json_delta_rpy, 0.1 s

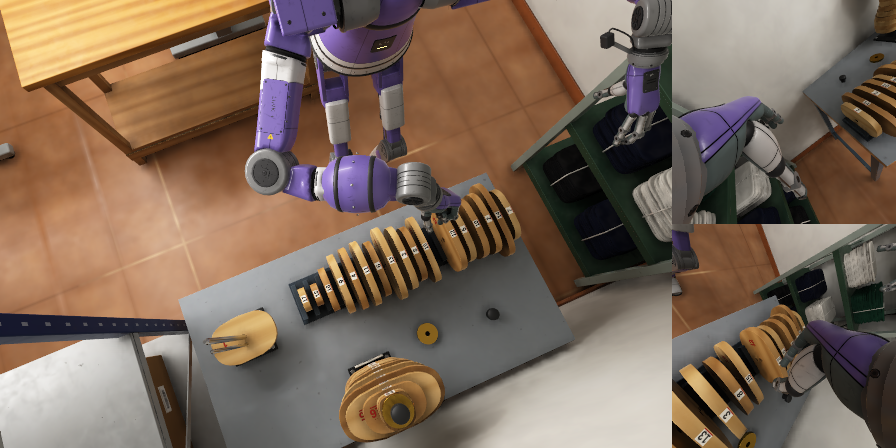R 468 10 203, 51 -7 -86, -31 91 -26, 11, tips 15 28 124, 15 65 125, 6 43 74, -10 40 66. L 366 428 323, 0 0 -100, -100 0 0, 96, tips 15 12 123, 21 -106 124, 4 -106 125, -13 -107 122. Base. Camera 630 -283 1187, -23 6 -97, 28 96 0

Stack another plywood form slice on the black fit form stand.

{"right": {"position": {"x": -0.4, "y": 24.9, "z": -0.4}, "rotation": {"roll": 1.9, "pitch": 2.6, "yaw": -2.2}}}
